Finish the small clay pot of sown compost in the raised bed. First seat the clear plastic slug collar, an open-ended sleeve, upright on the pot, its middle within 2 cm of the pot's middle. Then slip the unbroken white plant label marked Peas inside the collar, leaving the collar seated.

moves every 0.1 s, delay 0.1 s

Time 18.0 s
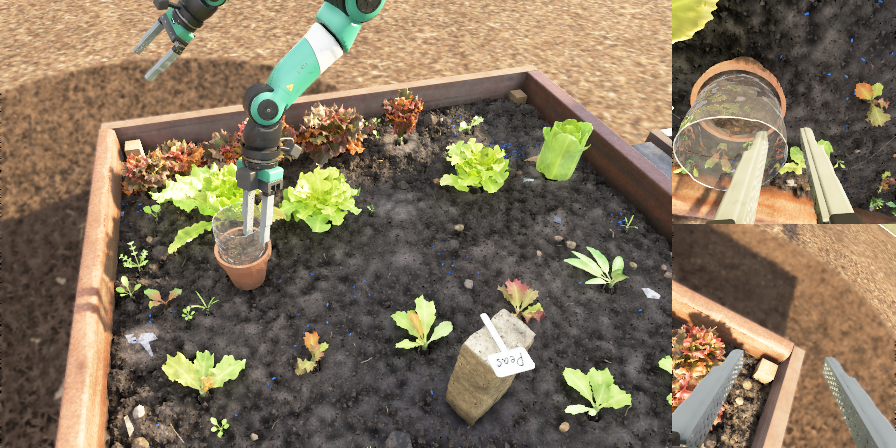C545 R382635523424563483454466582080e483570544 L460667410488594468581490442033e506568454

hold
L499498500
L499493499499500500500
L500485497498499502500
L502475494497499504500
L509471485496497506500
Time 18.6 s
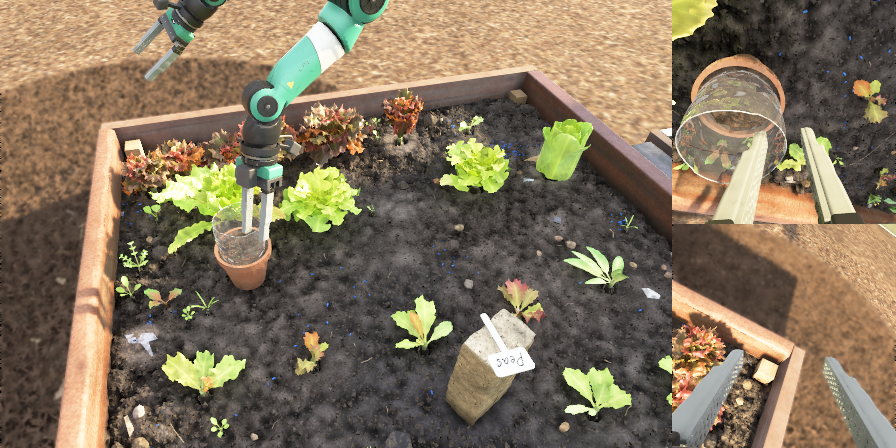C545 R382635523424563483454466582080e483570544 L460664410487593467581490442033e507569455

L518473472496493507500
L528480458496489507500
L537487448496486506500
L545491443496484505500
L551494444496483504500
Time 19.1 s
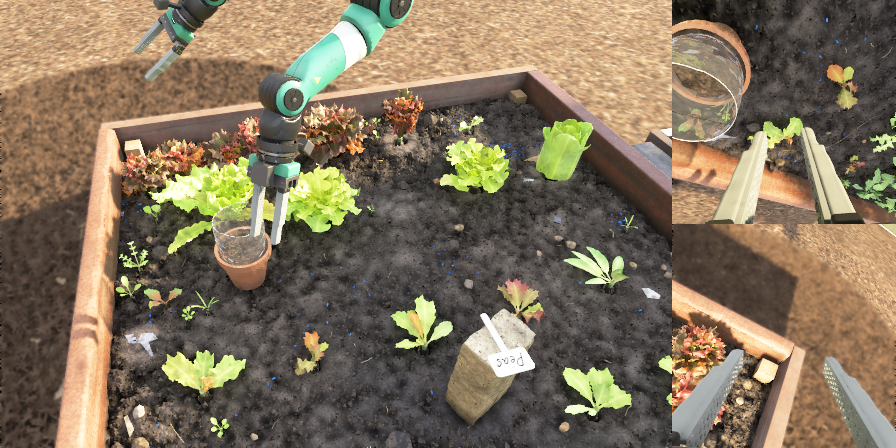C545 R382635523424563483454466582080e483570544 L468656397483591461588495452033e517572458

L557494446496482504500
L560494450496482503500
L563494453496482503500
L566494457495482502500
L568494461495482502500
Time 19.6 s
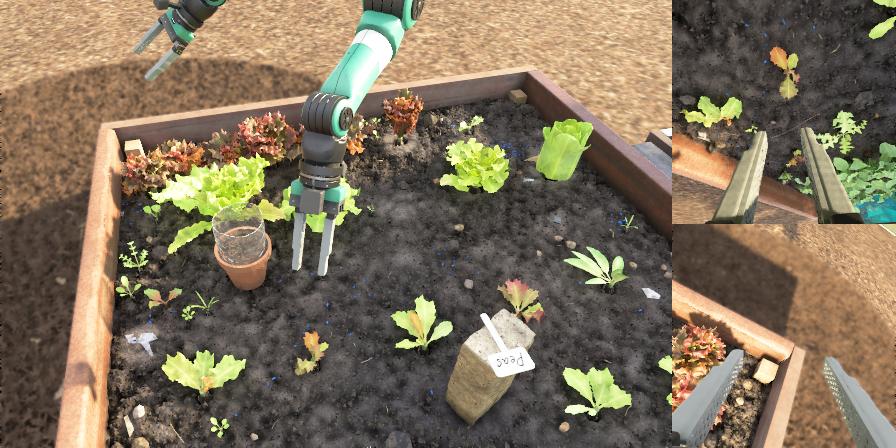C545 R382635523424563483454467582080e483570544 L490653376488588454596499473033e522572454

L571494465495482501500
L573494469495482501500
L575493473495482500500
L576493478494482500500
L577493482494482500500
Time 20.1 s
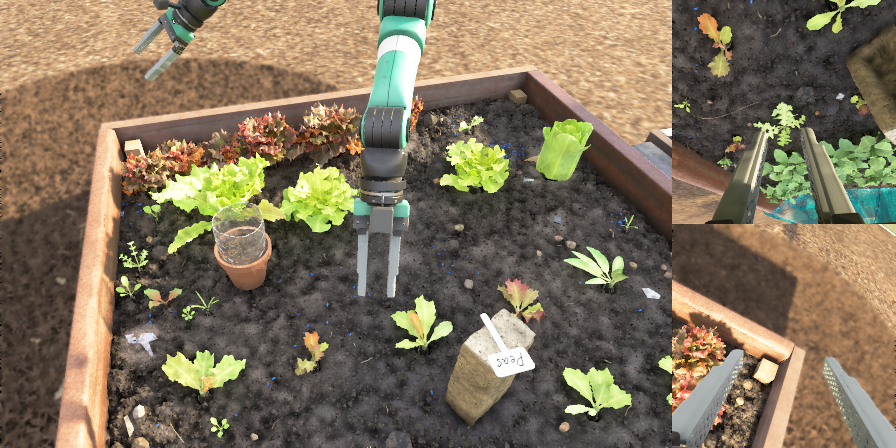C545 R382635523424563483454466582080e483570544 L514651364497585447600500494033e527571450

L578493487494483499500
L578493491495483499500
L574496494495484498500
L566502495496486498500
L552510495497489498500
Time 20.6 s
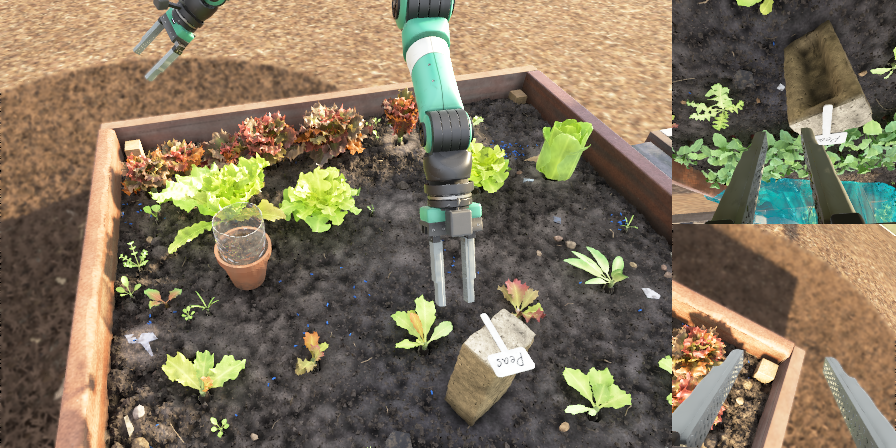C545 R382635523424563483454466582080e483570544 L546648358510581442598501519033e533571449

L535518493
L520521493499496499500
L509520495
L503515498
L500511500
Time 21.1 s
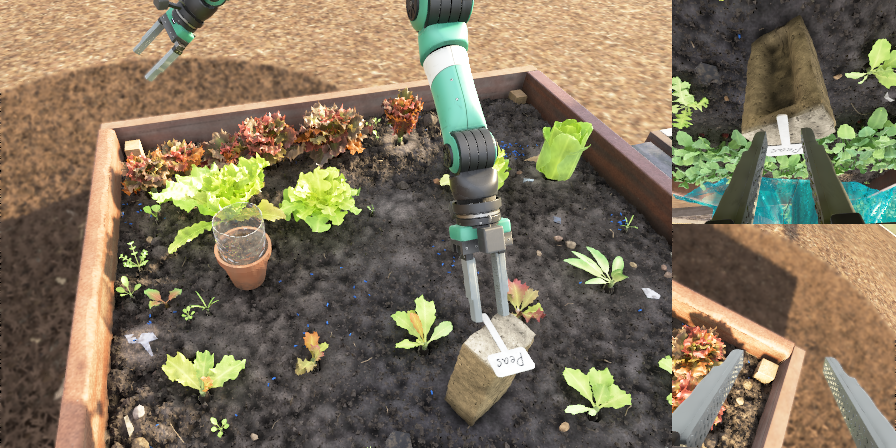C545 R382635523424563483454466582080e483570544 L558655356516579441596500526033e537567439

hold
hold
hold
hold
hold
R500500500500500500495 L500501500500500500495
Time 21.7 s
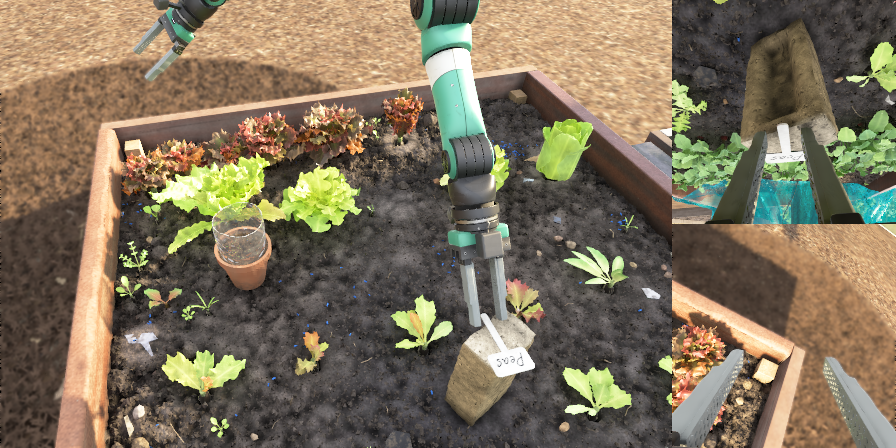C545 R382635523424563483454466582080e483570544 L558657356517579441596500527033e538565435

hold
R500500500500500500495
R500500500500500500495 L500501500500500500495
R500500500500500500495
R499500500500501500495 L499501500500500501495
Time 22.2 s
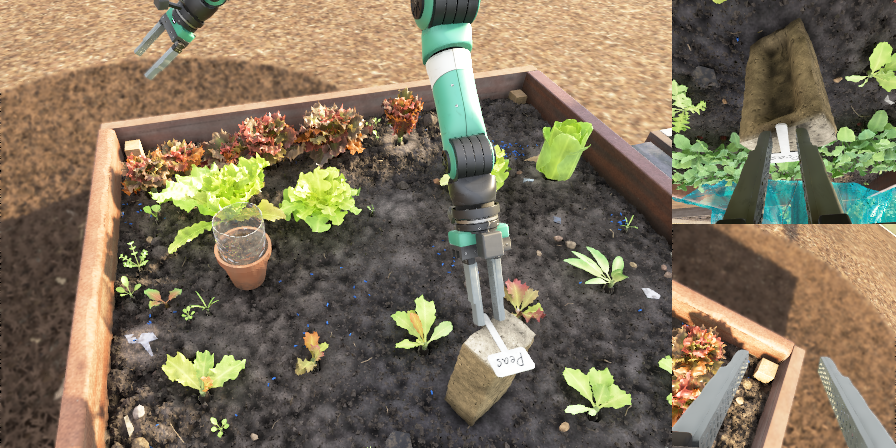C545 R382635523424563483454466582067e483570544 L558657356517579441596499527023e538565435

R500500500500500500495
R499500499500500500495 L499501500500500501495
R499500499500500500495
R499500499500500500495 L498501500500500500496
R499499500500500500495
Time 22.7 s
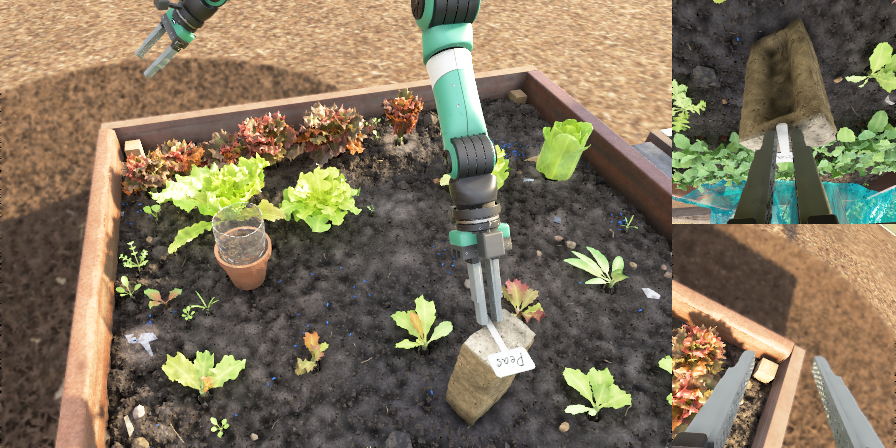C545 R382635523424563483454466582055e483570544 L558657356517579441596500527011e538565435

R500499500500500500495 L498501500500500500497
R500499501500500500495 L499501501
R500500500500500500495
R499500500500500500495
R499500500500500500495
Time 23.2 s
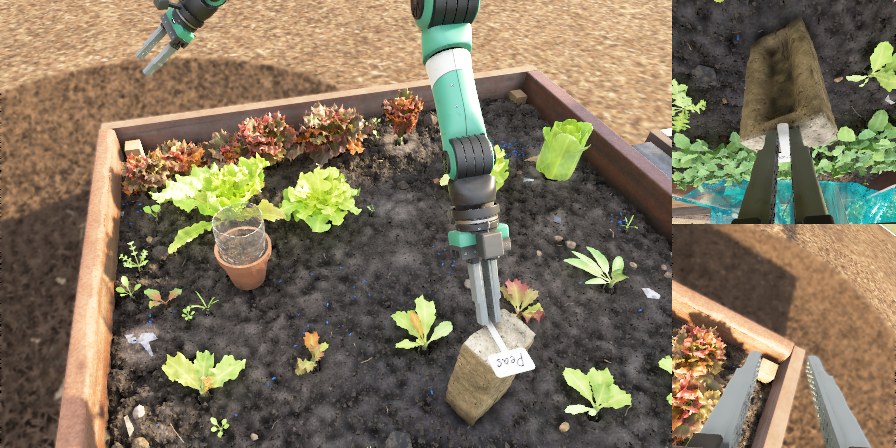C545 R382635523424563483454466582042e483570544 L558657356517579440596500527010e538565435

R499500501500500500496
R500500501
R501501496498500499500 L499499501
R504503488495499497500 L499496502
R510505473488498493500 L499489503
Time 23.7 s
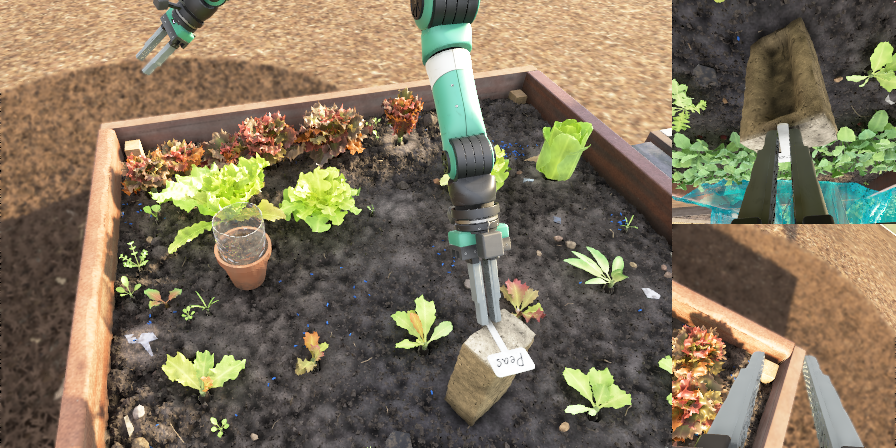C545 R382635523424563483454467582038e483570544 L558657356517579441596500527010e538565435

R517508455480497488500 L499479503500500499500
R525509440474496484500 L500469500497501497500
R532508430471494480500 L501459491492502493500
R539504425470493478500 L499452478485504489500
R544499424470492476500 L494446464478507485500
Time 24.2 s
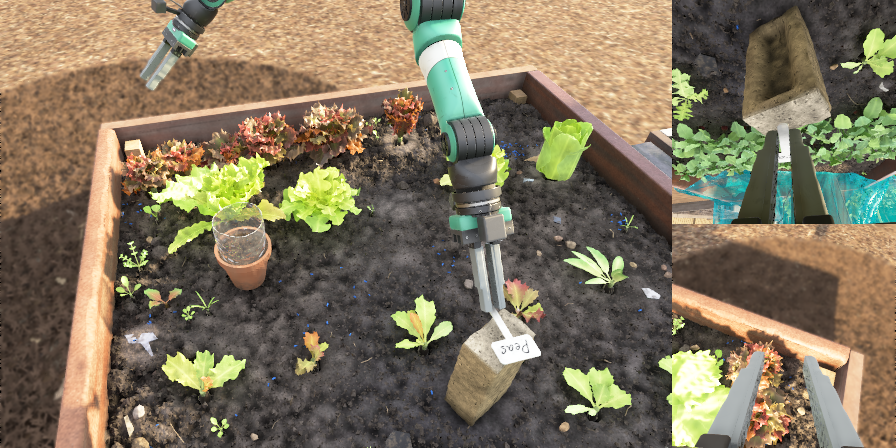C545 R389638504437567462448499585038e481570546 L558647355519576438597497526010e536570445

R550495426470491474500 L483443455473512484500
R553490429471491473500 L469443453472517486500
R556485433472490473500 L456444457472520489500
R558480436474489472500 L447446463473522491500
R561476441475488472500 L441448471474523492500
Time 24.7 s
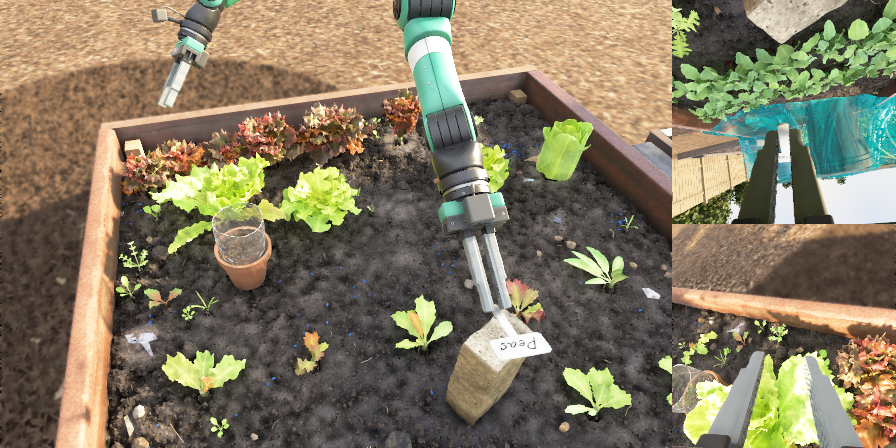C545 R408636477465563431448548570038e476571550 L548626339516547413598486511010e533571448

R564472445476487471500 L437448477475523492500
R564468451477487471500 L435449484476523493500
R564464457478487471500 L434450490476523495500
R556466465481488474500 L431454498478524497500
R545471475486490479500 L428458505480526498500
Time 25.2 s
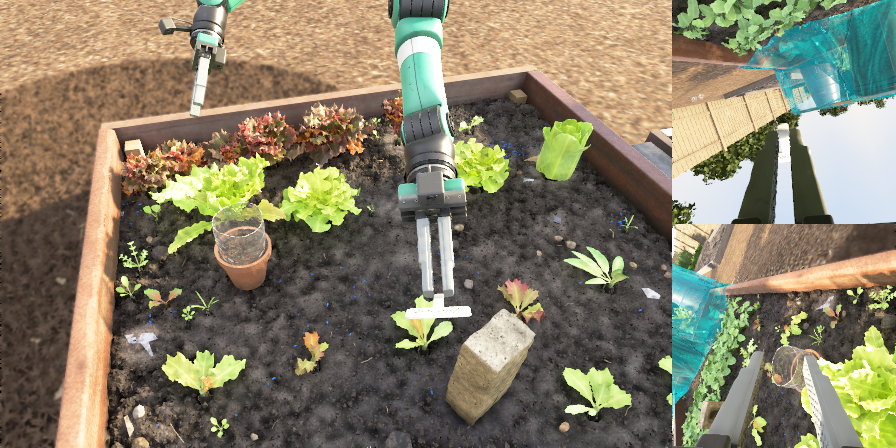C545 R432625456498545411464583543038e472572551 L524606332491515402596477487010e531571448

R530479484490493485500 L425465512483528499500
L423472519486529499500
R507494496 L423479526489531500500
L423486533492532500500
L426492539495532499500
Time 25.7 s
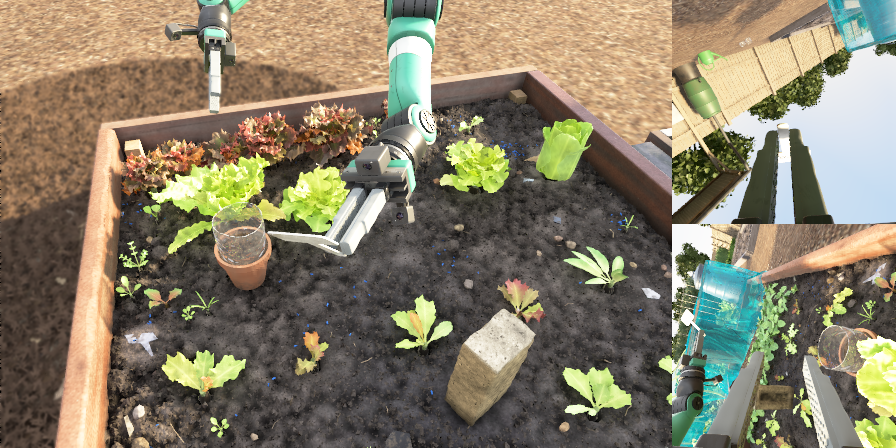C545 R441618451511534407475592531038e470572551 L495593338456495411586470459010e529571448

R501500500500499500500 L428498544497533498500
L432504549500533497500
L435509554502534497500
L440514558504534495500
L446519562506534494500
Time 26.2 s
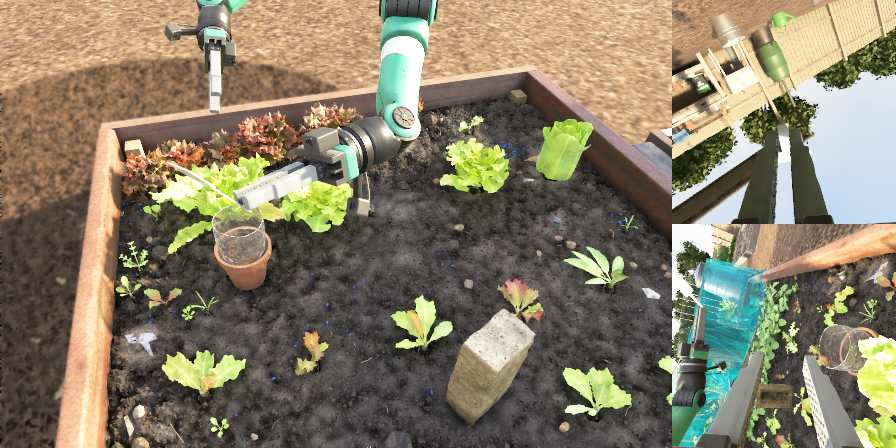C545 R442618451512534407475592531038e470572551 L470592353425494434564467430010e527571448

L452523566508533492500
L459527569509533490500
L466531571511533488500
L473534573512532486500
L481537574513532485500
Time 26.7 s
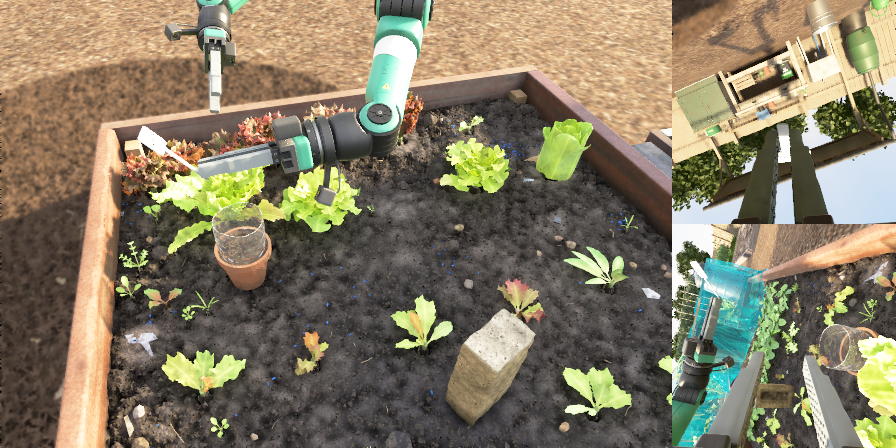C545 R442618451512534407475592531038e470572551 L451602382403509477519471406010e526571448

L489538575513531483500
L499540576514531481500
L508540575514531478500
L516540573514530476500
L524538569514529475500
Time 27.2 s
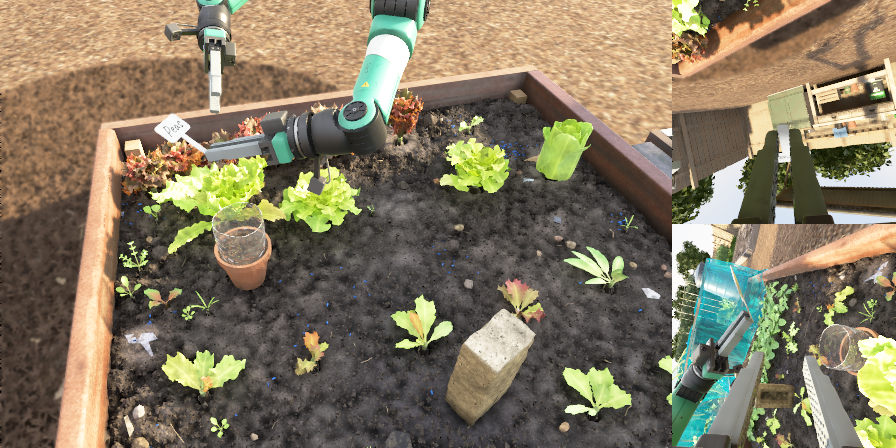C545 R442618451512534407475592531038e470572551 L448617411408532521474489404010e524571449

L526532559512525477500
L525525545509519481497
L518516528506512487500
L511508514
hold
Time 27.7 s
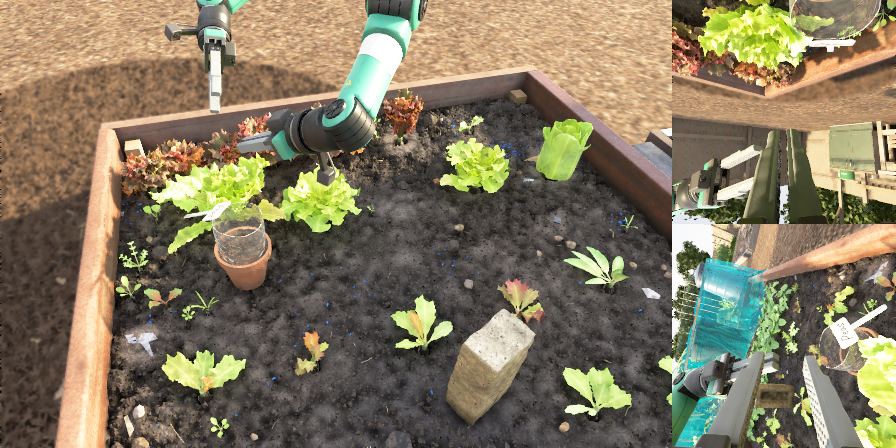C545 R442618451512534407475592531038e470572551 L457627431428549550449511415000e522570449

hold
hold
L500500500
hold
hold
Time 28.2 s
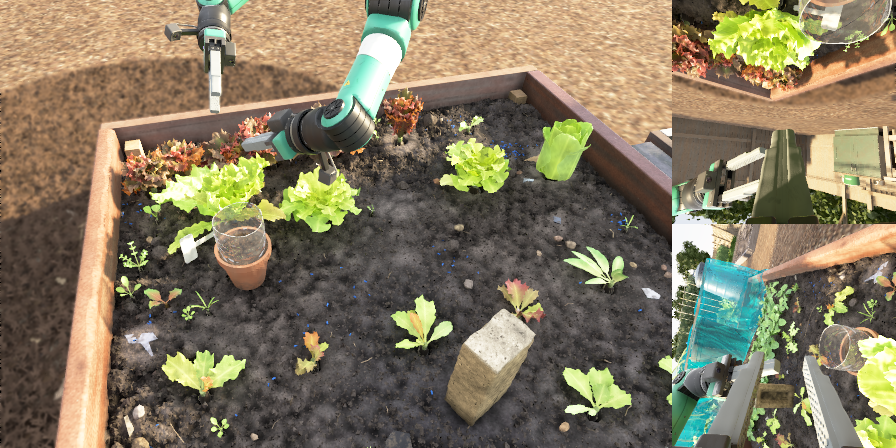C545 R442618451512534407475592531038e470572551 L458628431430550551448513416000e522570448

hold
hold
B500500501
B500499504
B501496510
B501494517
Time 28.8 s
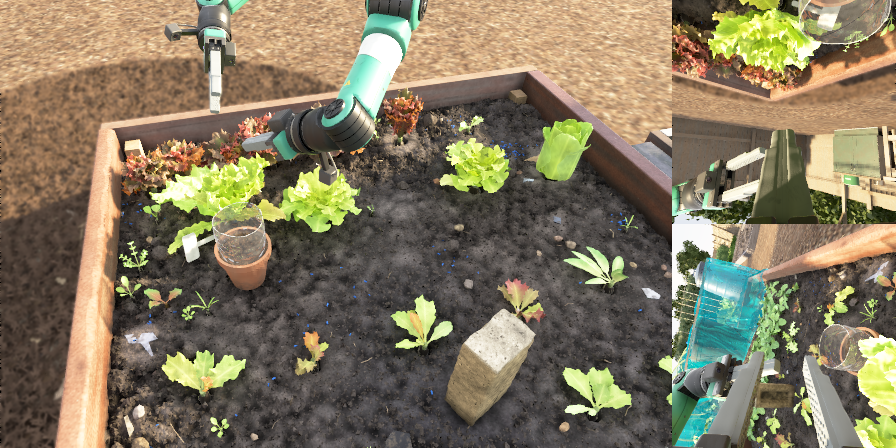C545 R442618451512534407475592531038e469572551 L458628431430550551448513416000e522570449

B501492524
B501490530
B502487536
B503485541
B503484547
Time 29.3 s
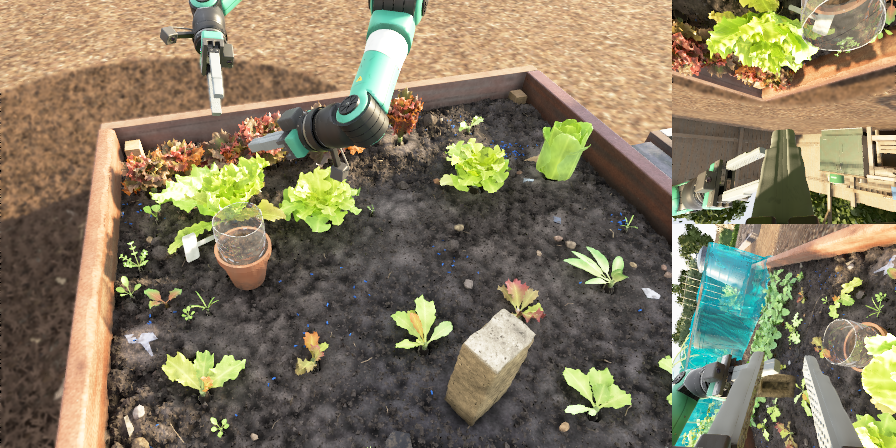C545 R443618449519534408473592529038e462572551 L461628431426550545455513412000e524570454

B503482553
B504480558
B504479563
B505477567
B505476572
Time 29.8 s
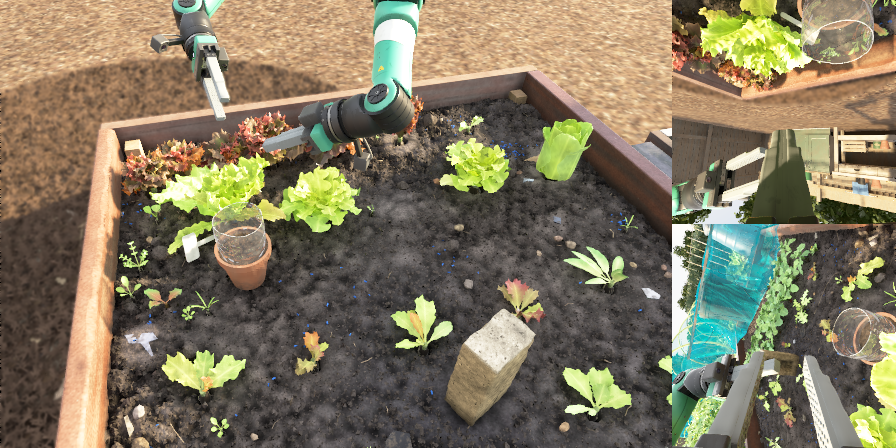C545 R446618445537534414467592522038e445572549 L467628430418550529473513404000e524570465

B505474576
B505473579
B506472582
B506471585
B507470587
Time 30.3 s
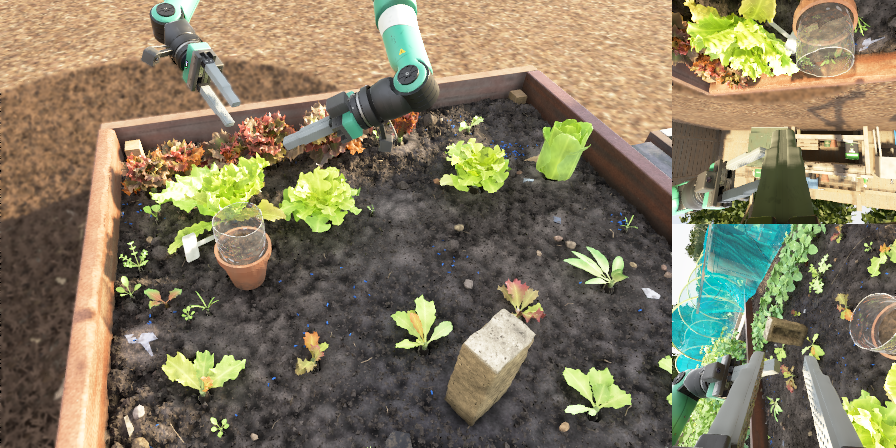C545 R452618441559534427462592513038e423572541 L476628432414550506500513401000e522570481

B507470589
B507470591
B507469592
B507469592
B507469592
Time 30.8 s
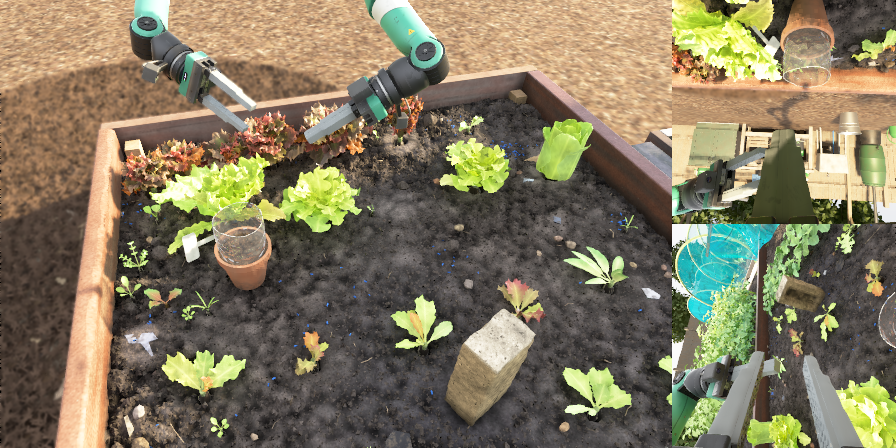C545 R460618438579534449460592501038e402572524 L486628437416550479531513406000e514570498

B506469591
B506469590
B506470589
B507470588
B507471585
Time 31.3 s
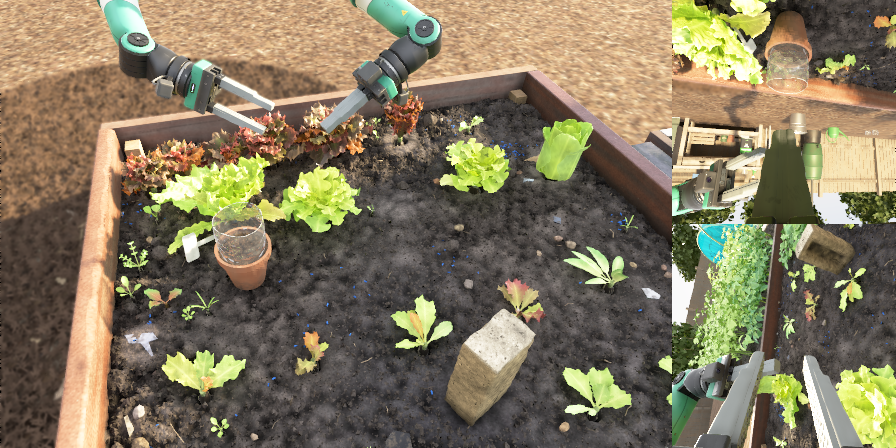C545 R469618438591534476462592488038e386572501 L493628445427550454559513420000e501570511

B506472582
B505473579
B505474576
B505475573
B505477568
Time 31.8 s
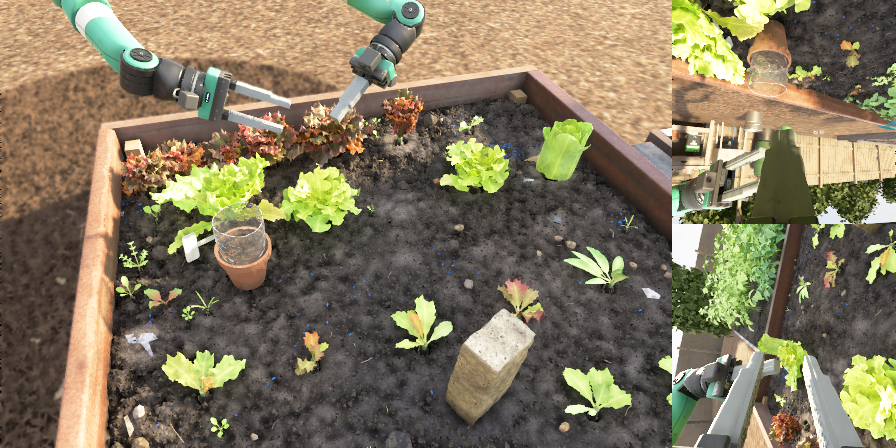C545 R476618439594534501467592479038e379572477 L497628453441550436578513438000e486570520

B504479563
B504480558
B503482553
B503484548
B502486542
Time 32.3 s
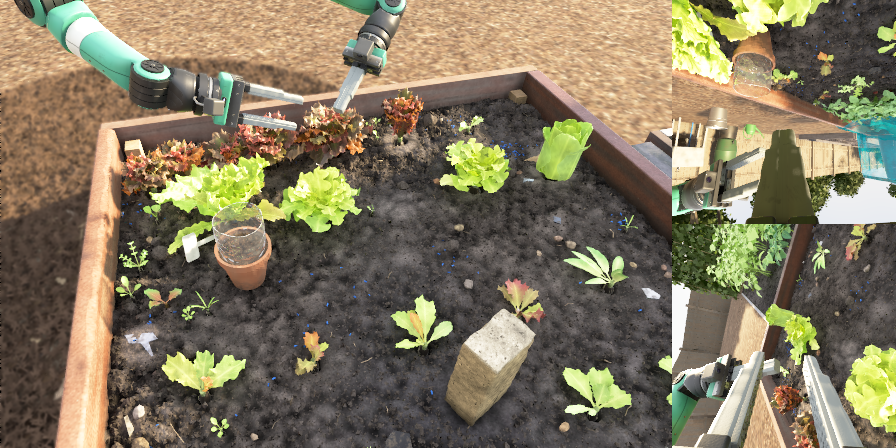C545 R482618442591534524473592471038e379572457 L499628461459550424590513459000e474570523

B502487536
B502489530
B501492524
B500496518
B499498511
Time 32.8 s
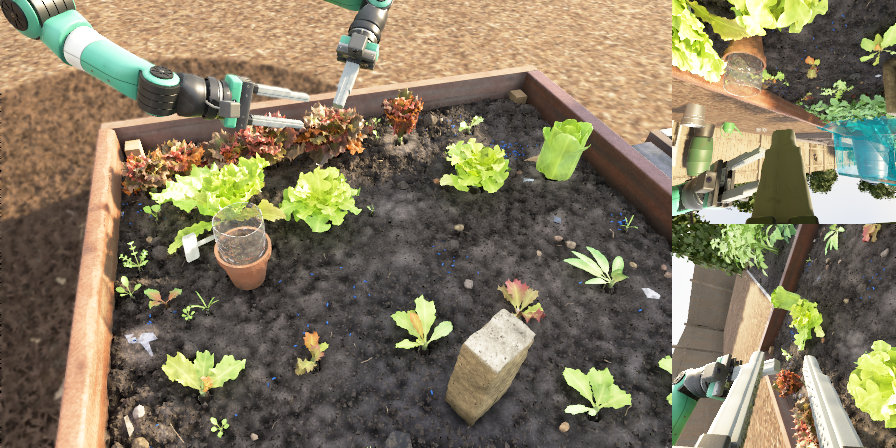C545 R484618444587534535477592468038e380572447 L499628465468550419595513471000e466570523

hold
hold
hold
hold
hold
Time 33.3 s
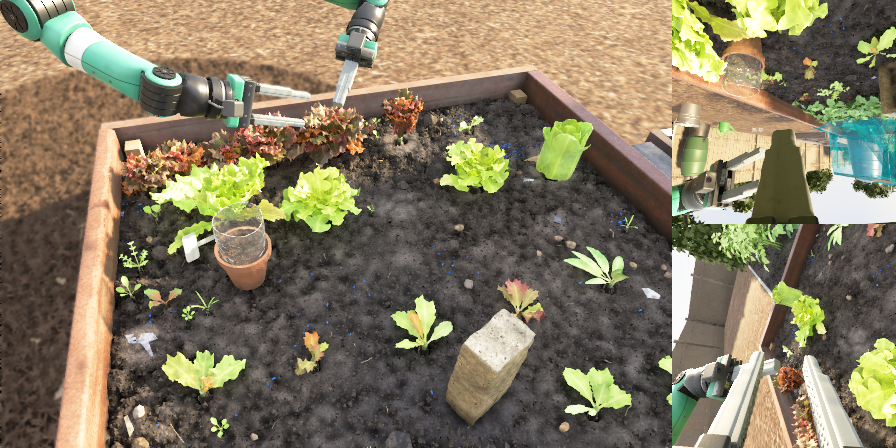C545 R484618445587534536477592467038e380572446 L499628466470550419595513472000e465570524

hold
hold
hold
R498502500494498499495 L500500500500500500536
R496505501487495497500
R491510502475489494500
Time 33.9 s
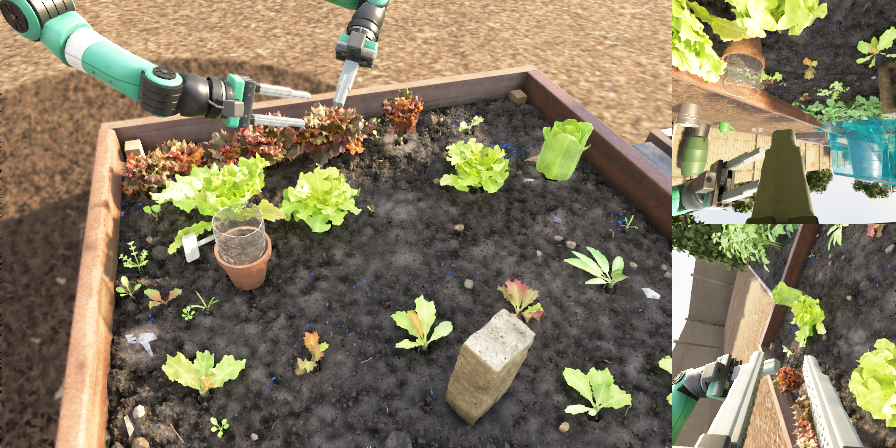C545 R484618445587535536477592467038e380572446 L499628466470550419595513472000e465570524

R487515502465484492500
R483519502456479490500
R481522502452476490500
R480524501450473489500
R479525501449472490500
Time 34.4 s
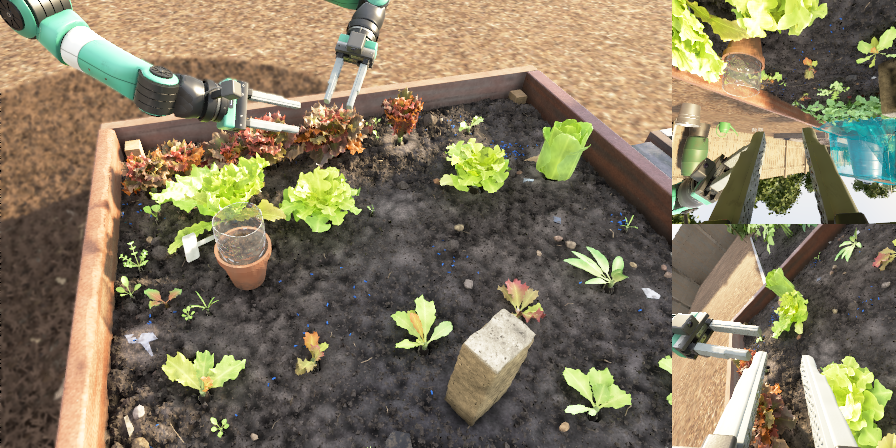C545 R480623446583541536493573432033e378572447 L499628466470550419595513472036e465570524

R479525500450470490500
R478525500451468490500
R477525499452466490500
R476525498453465491500
R475525498453464491500
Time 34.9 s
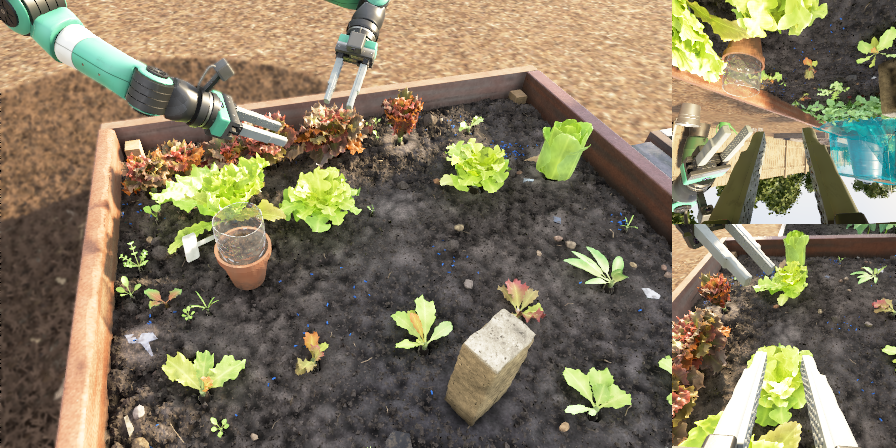C545 R471633446575557535537508407033e376571448 L499628466470550419595513472036e465570524

R475525497454462492500
R474525497456461492500
R474525496457459493500
R473525495458458494500
R473524495459457494500
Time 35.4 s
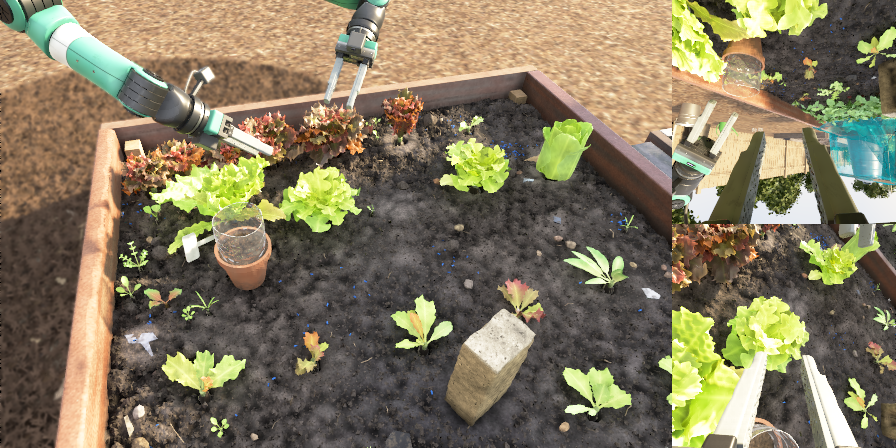C545 R462643446565569531573455449033e374570450 L499628466470550419595513472036e465570524

R472524494461456495500
R472523494462454495500
R471522493463453496500
R471522492465452497500
R471521492466451498500
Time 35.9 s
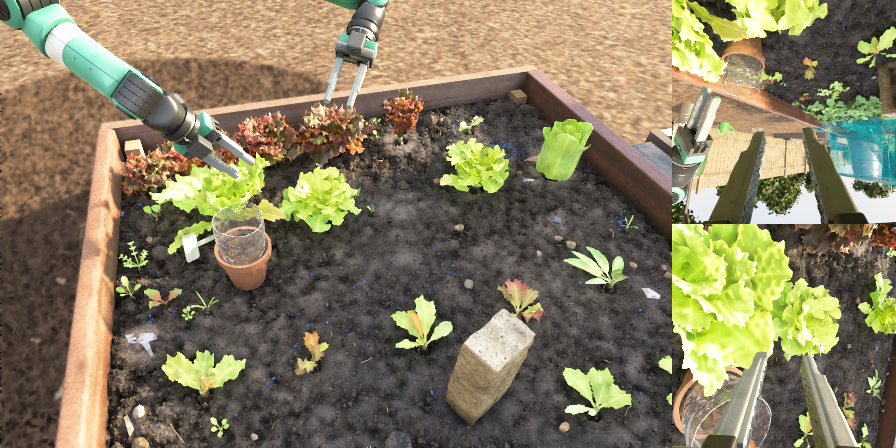C545 R451652444553581526577441525033e373570451 L499628466470550419595513472036e465570524

R470521491468450499500
R470520491469449499500
R469519490470448500500
R469518490472448500500
R469518490474447501500
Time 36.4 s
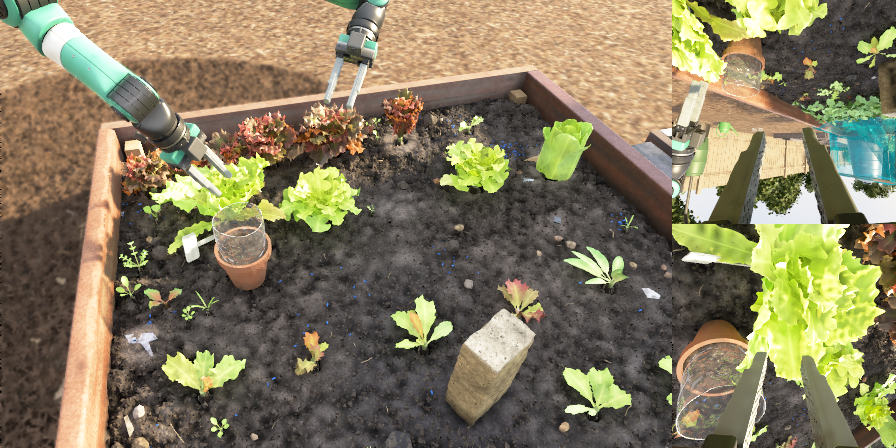C545 R441660441540589520542462583033e372569452 L499628466470550419595513472036e465570524

R469517490475446502500
R469517489477445503500
R470515489478445504500
R470515488480445505500
R471517489482447506500
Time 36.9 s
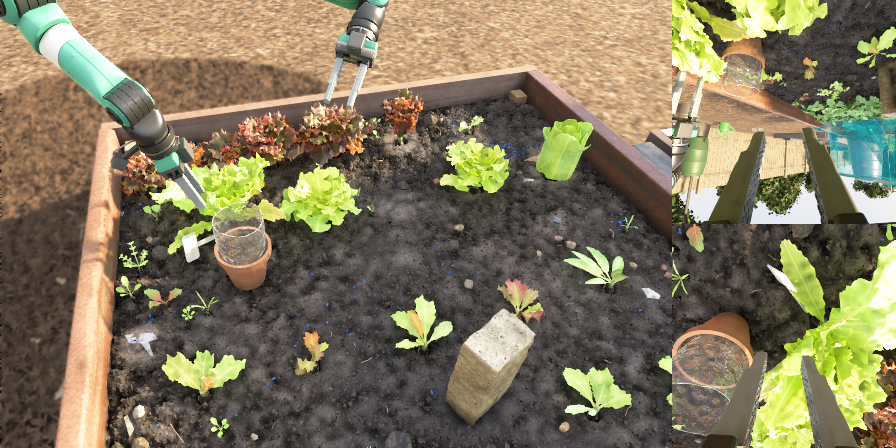C545 R427667437525596512467497594033e371569452 L499628466470550419595513472036e465570524

R473520489484450506500
R479528491488461505500
R486534494492472504500
R492534496
R496528498498492501500
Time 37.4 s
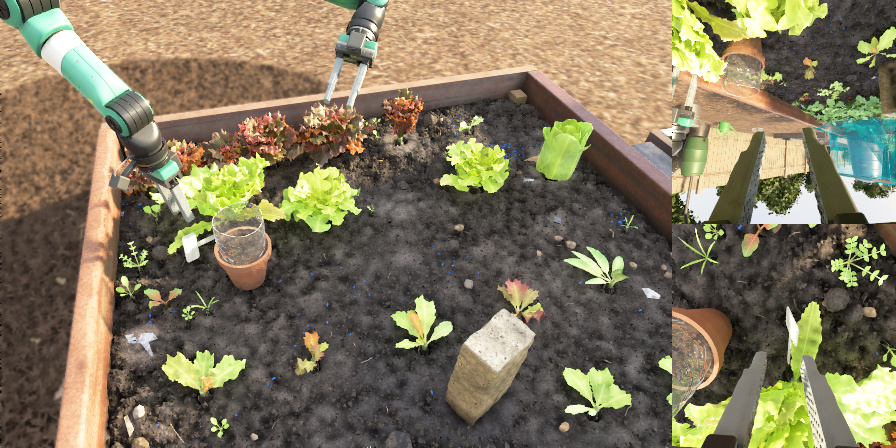C545 R418674433514599504420509560033e374570451 L499628466470550419595513472036e465570524

R498517499
hold
hold
hold
hold
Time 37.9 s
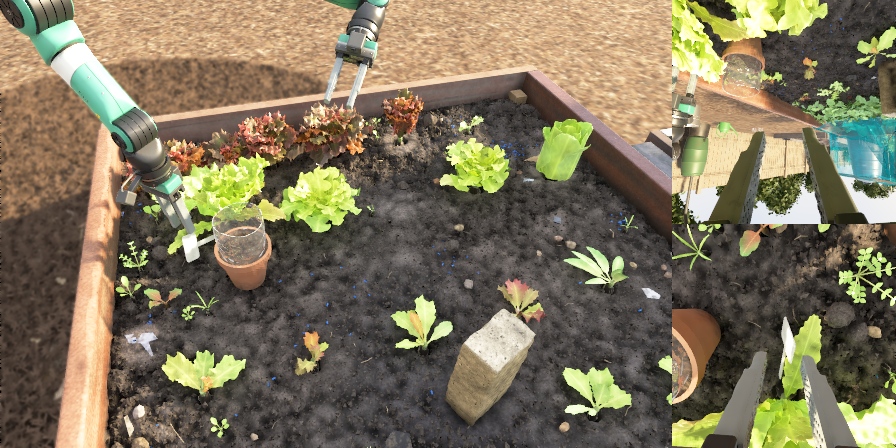C545 R417683433512599503415509551033e379572448 L499628466470550419595513472036e465570524

R500504500
R499508501
R499515502
R499519502500499500500
R500521502
R500520502
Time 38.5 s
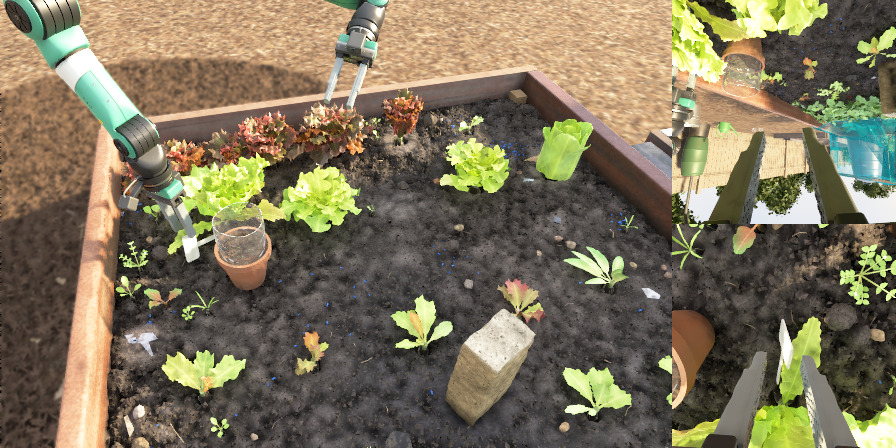C545 R416688433512599503414509551033e382573446 L499628466470550419595513472036e465570524

R500518502
R500515501
R500511500
R500507500
R500504500
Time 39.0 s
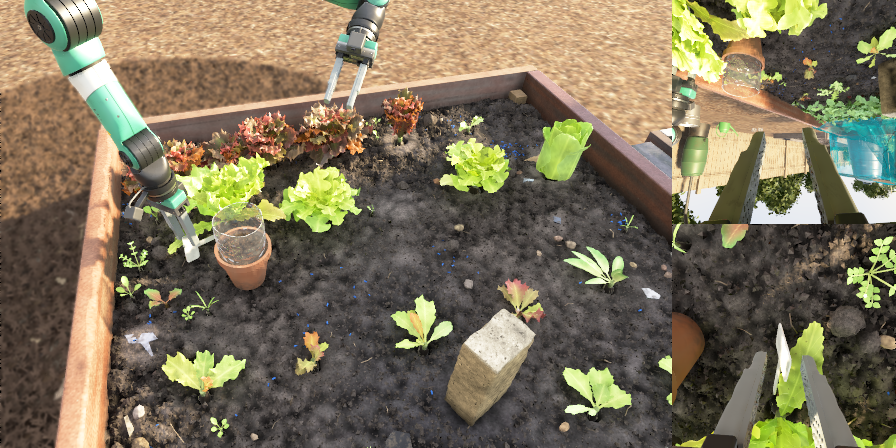C545 R417694434512599503414509551033e393574440 L499628466470550419595513472036e465570524

R500502500
hold
hold
hold
R500500500500500501497
hold
